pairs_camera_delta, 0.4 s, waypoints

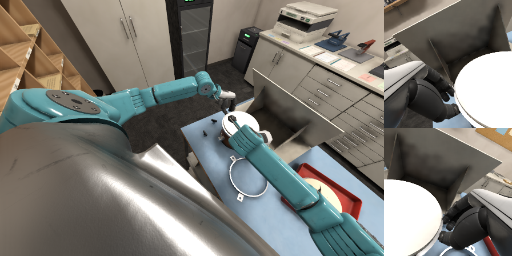R 254 56 545, 4 28 96, 98 -18 1, 12, tips 13 35 123, 20 63 125, 4 60 125. L 184 -83 640, 25 70 67, -81 53 -26, 16, tips 15 -31 124, 21 -62 126, 4 -63 126. Base. Camera 614, 0 -57 -82

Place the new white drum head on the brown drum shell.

R: position x=+9 y=-1 z=+25 rotation rx=+0.4 ry=-0.2 rz=-0.1 grip=-4 thumb thumb_x=+2 thumb_y=+1 thumb_z=+0 index index_x=+1 index_y=-4 index_z=+0 middle middle_x=+0 middle_y=-1 middle_z=-1 | L: position x=+12 y=+7 z=+21 rotation rx=-0.3 ry=+0.4 rz=+0.1 grip=+2 thumb thumb_x=+6 thumb_y=+2 thumb_z=+0 index index_x=+1 index_y=+1 index_z=+0 | base forward=+0 left=+0 turn_left=+0.0
